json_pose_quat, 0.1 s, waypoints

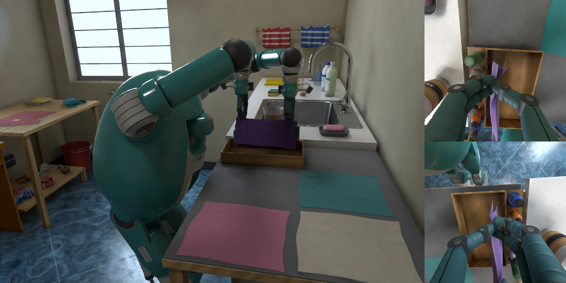R 235 250 157, -1 0 -100, -5 100 0, 0, tips 0 -7 143, 12 5 145, -12 0 146. L 417 264 146, 0 1 -100, 6 -100 -1, 0, tips 0 1 143, 12 -9 145, -12 -10 145. Base. Camera 516 -1000 524, -29 89 -35, 95 30 -4
{"right": {"position": [0.235, 0.250, 0.157], "rotation": [0.005, 0.027, -1.000, 0.000], "gripper": 0.000, "thumb": [0.000, -0.007, 0.143], "index": [0.012, 0.005, 0.145], "middle": [-0.012, 0.000, 0.146]}, "left": {"position": [0.417, 0.264, 0.146], "rotation": [0.005, -1.000, -0.029, -0.002], "gripper": 0.000, "thumb": [0.000, 0.001, 0.143], "index": [0.012, -0.009, 0.145], "middle": [-0.012, -0.010, 0.145]}, "base": [0.000, 0.000, 0.000]}

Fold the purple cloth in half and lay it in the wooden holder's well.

{"right": {"position": [0.233, 0.267, 0.152], "rotation": [0.003, 0.028, -1.000, 0.001], "thumb": [0.000, 0.007, 0.136], "index": [0.012, -0.004, 0.140], "middle": [-0.012, -0.012, 0.139]}, "left": {"position": [0.416, 0.281, 0.140], "rotation": [0.004, -1.000, -0.030, -0.002], "thumb": [0.000, -0.011, 0.136], "index": [0.012, 0.002, 0.141], "middle": [-0.012, 0.000, 0.141]}, "base": [0.000, 0.000, 0.001]}
